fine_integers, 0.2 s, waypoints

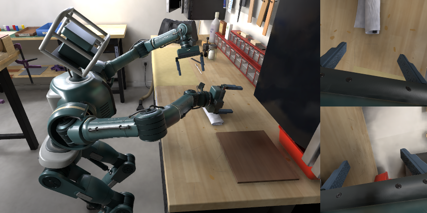R 696 -65 79, 98 15 -16, 16 -1 99, 109. L 548 174 116, 16 -42 -89, -98 1 -18, 110. Base. Camera 318 -839 564, 5 84 -55, 100 -7 0
69572,-6451,7896,12689,14311,12514,10910,54802,17414,11606,19995,-20925,6321,11000,0,0,0

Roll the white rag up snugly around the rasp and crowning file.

71878,-6405,7587,12609,14282,12560,10952,54843,17392,11595,19989,-20922,6315,11000,-10,-7,0
